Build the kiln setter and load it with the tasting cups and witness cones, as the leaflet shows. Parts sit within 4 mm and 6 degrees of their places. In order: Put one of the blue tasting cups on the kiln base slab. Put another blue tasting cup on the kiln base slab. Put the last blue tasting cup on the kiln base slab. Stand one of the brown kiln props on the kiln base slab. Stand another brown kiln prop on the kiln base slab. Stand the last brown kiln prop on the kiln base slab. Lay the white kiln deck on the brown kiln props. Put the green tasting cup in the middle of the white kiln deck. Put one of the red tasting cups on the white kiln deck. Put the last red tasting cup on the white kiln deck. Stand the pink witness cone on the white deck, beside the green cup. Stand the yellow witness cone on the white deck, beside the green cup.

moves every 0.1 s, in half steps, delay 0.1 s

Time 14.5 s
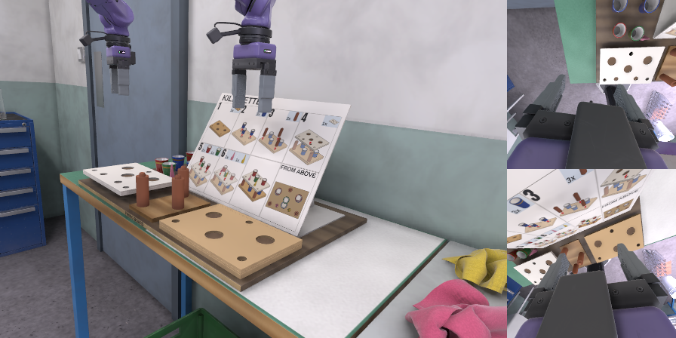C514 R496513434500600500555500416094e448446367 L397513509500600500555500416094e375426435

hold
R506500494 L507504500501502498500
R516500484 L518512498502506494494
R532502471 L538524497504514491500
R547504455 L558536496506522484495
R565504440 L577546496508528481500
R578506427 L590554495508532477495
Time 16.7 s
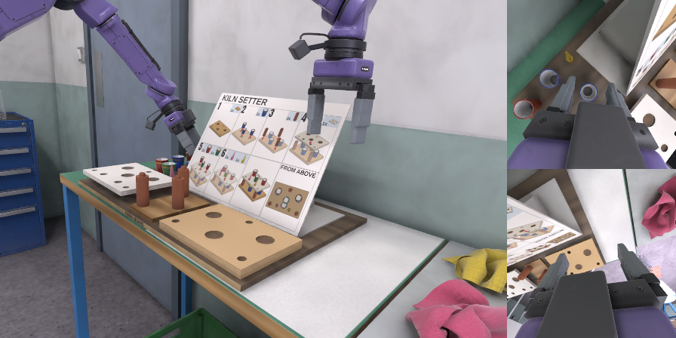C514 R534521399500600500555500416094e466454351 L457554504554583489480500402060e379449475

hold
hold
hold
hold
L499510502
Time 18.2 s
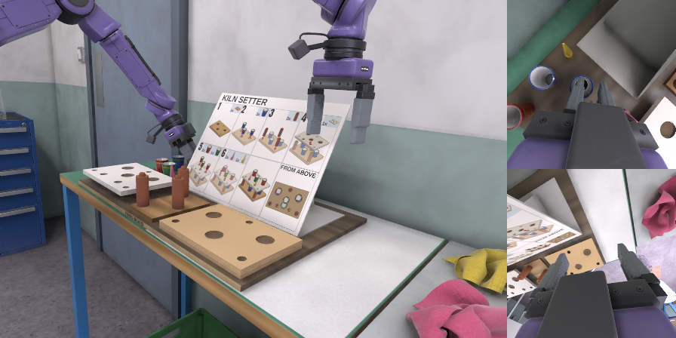C514 R534521399500600500555500416094e466454351 L458564505555583490480502402020e380456480

hold
L499508497
hold
hold
hold
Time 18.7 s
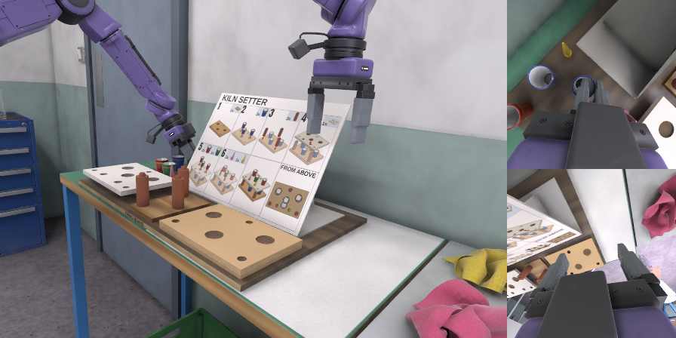C514 R534521399500600500555500416094e466454351 L458564505555583489480501402014e380456480

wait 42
Le489508512
Le475514527
Le464520536
Le460524538
Le461526536
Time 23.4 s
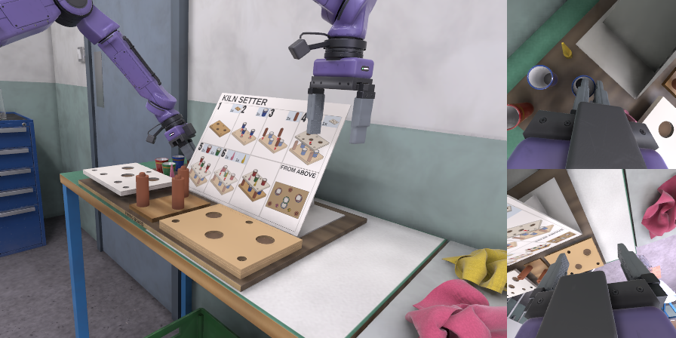C514 R534521399500600500555500416094e466454351 L458564505555583489480501402014e375458484

Le465528534
Le464528532
Le466530530
Le467532528
Le468532527
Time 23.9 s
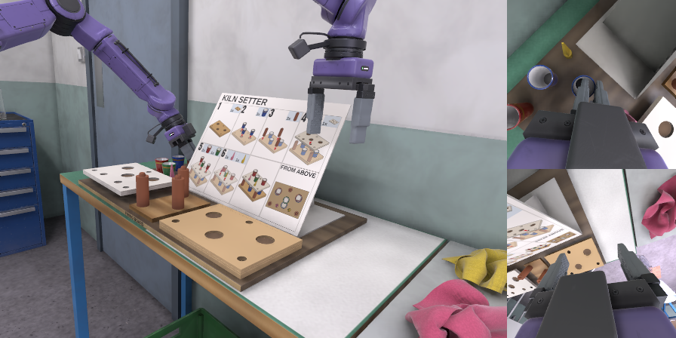C514 R534521399500600500555500416094e466454351 L458564505555583489480501402014e367464491

L501508498e468536527
Le466540525
Le466544525
Le463552526
Le464554524
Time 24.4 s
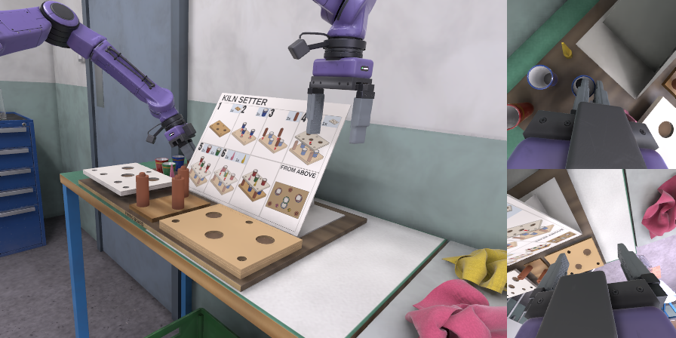C514 R534521399500600500555500416094e466454351 L458564505555583490480501402014e360471496

L501508498498502499500e461558522
L500504500e466554518
L500490500e472538513
L498472499
R500500500 L496440492
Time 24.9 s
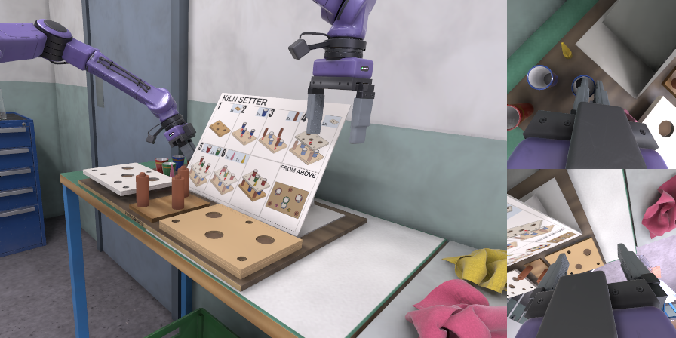C514 R534521399500600500555500416094e466454351 L458563505555583488479500402014e353480499

L488412485
L475392473500502500500
L467388459500506500500
L467396437499508502500e445462492
L481412417499508502500
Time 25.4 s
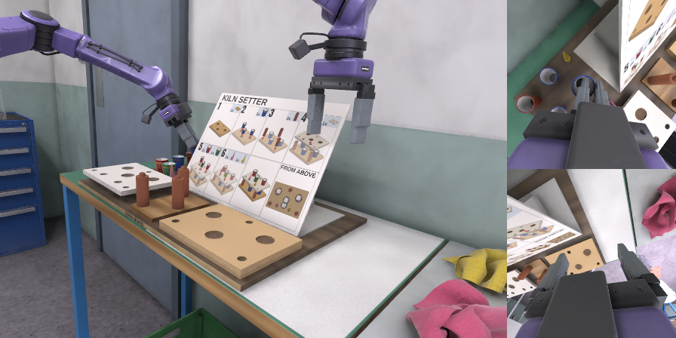C514 R534521399500600500555500416094e466454351 L453543500555583488478500403013e343470498

L509446397499508502500
L538478386500510500500
L559504380500510500500
L566514383500508500500e592468475
L568518384500506500500e598474469
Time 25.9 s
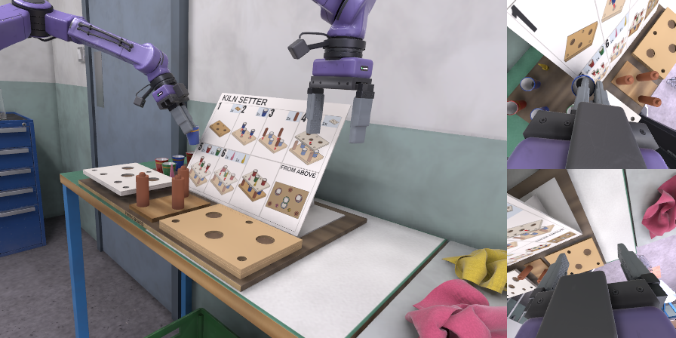C514 R534521399500600500555500416094e466454351 L459535477553583484471500404013e352462494

L568516384498506499500
L568516384498508499500
L569516383499508497500
L569516383501508498500e599488442
L569516383501506498500
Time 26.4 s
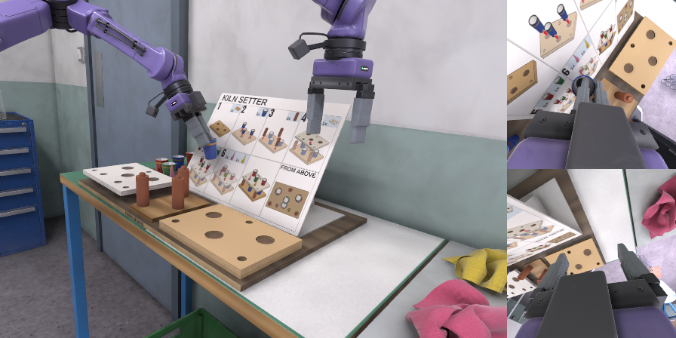C514 R534521399500600500555500416094e466454351 L474539452552583481466500406013e375457484

L570516385500506500500
L570516385498506499500
L568518384498508499500e584522429
L570516385499508497500e579530425
L570516385499506497500e577538421
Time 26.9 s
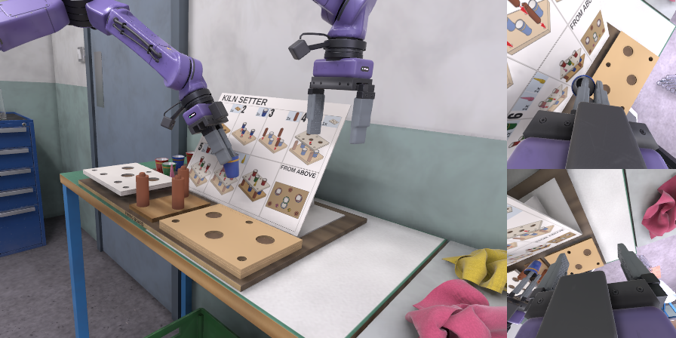C514 R534521399500600500555500416094e466454351 L489543426551583478461500408013e395460468

L570516385499506497500
L569516383498506499500
L569516387500508500500e557564418
L562518397e551570421
L552524415501506498500
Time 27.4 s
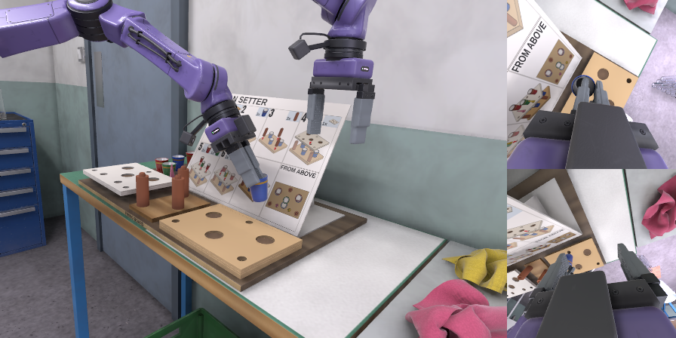C514 R534521399500600500555500416094e466454351 L504547401550583475456499410013e409472450

L535532444
L520534470
L508524491
hold
hold
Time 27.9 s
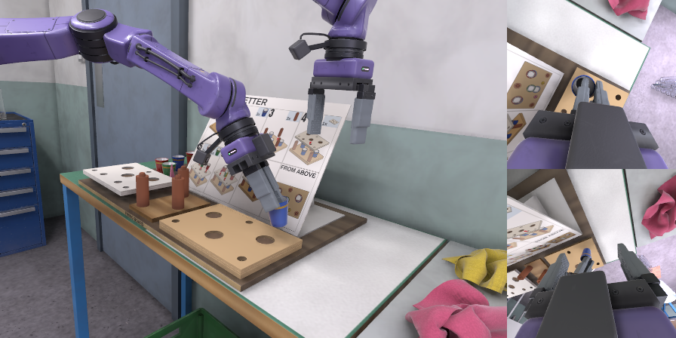C514 R534521399500600500555500416094e466454351 L510553391550583475455500411013e413480442

hold
hold
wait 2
L494500498499500504500
L489502495498500511500
L483504493498500521500
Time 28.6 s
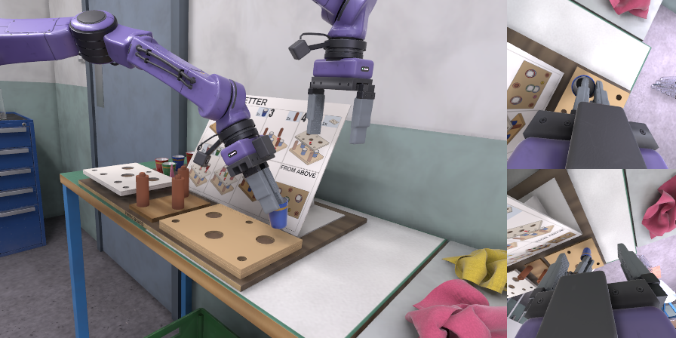C514 R534521399500600500555500416094e466454351 L509553391548584474455499411013e413480442

L480506491498500528500
L478510490499500526500
L481514492498500521500
L489520495499500512500
L494524498
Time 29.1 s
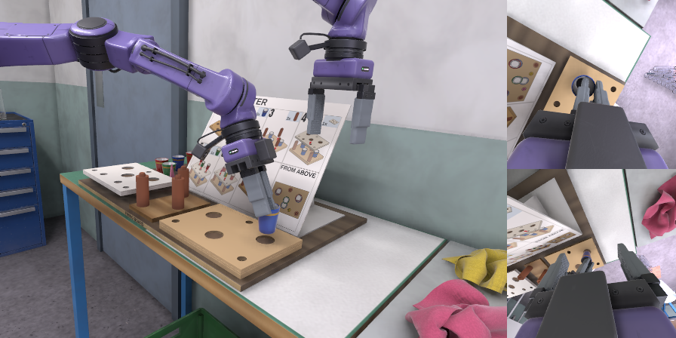C514 R534521399500600500555500416094e466454351 L506556389533591473456490411013e414485438

L498526499
L499524502
L500514500
hold
hold
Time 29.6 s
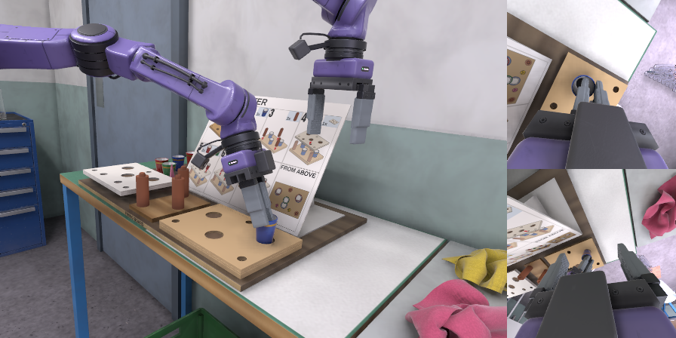C514 R534521399500600500555500416094e466454351 L505560389533591474456490411013e414487437

hold
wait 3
L500500500499500502510
L499500502499500502506
hold
hold
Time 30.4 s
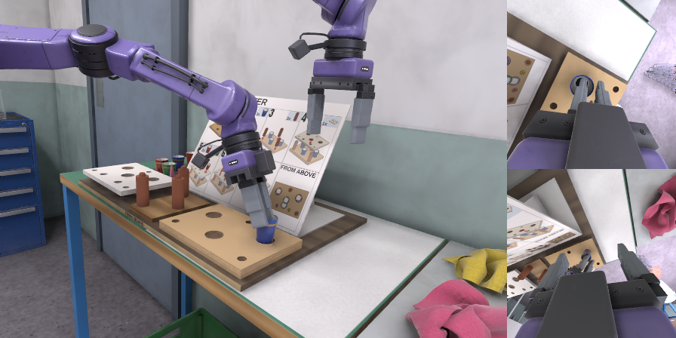C514 R534521399500600500555500416094e466454351 L505560389532591473456489411019e414488437

L500492500
L500478500
L497454501
L494430506
L482424527502496501503e487442537
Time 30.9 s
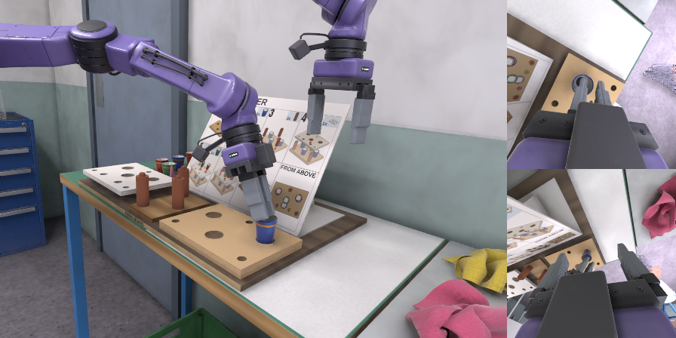C514 R534521399500600500555500416094e466454351 L505554389532591473456489411019e413483439

L460440560505490503500e475432565
L440462590507484507506e462428585
L428480608508482510500e451430590
L424490613508480510503e449438584
L423494615508480510500
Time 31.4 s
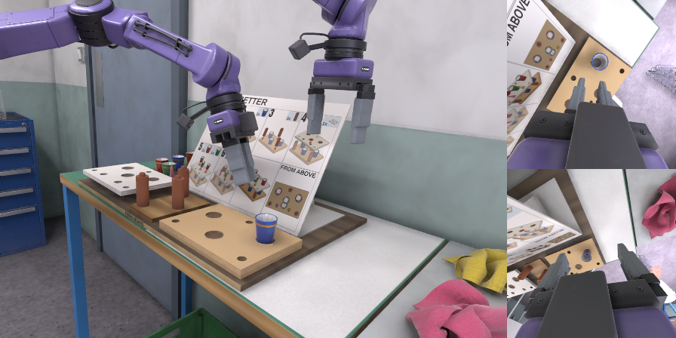C514 R534521399500600500555500416094e466454351 L495545405531593480465492407028e408471452

L423494615508482510504
L421494613508482510500
L421494613508482510503e435460560
L421494613509480511500e435466557
L423494615508480513503
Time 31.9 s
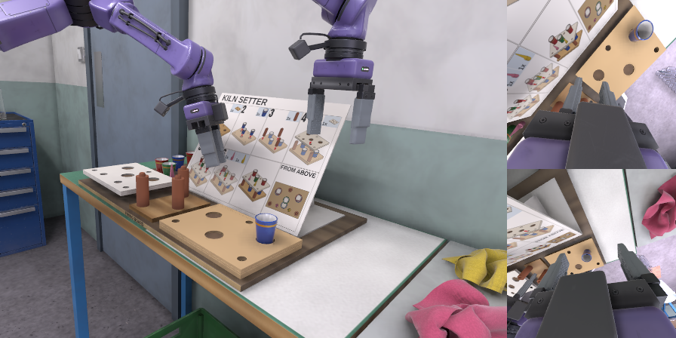C514 R534521399500600500555500416094e466454351 L476543432527596490480496402035e391457470

L423494615508480513500
L423494615507482512503
L421494613505480511500e427482545
L423494612503480509503e424492545
L423496612502480511500e425498544
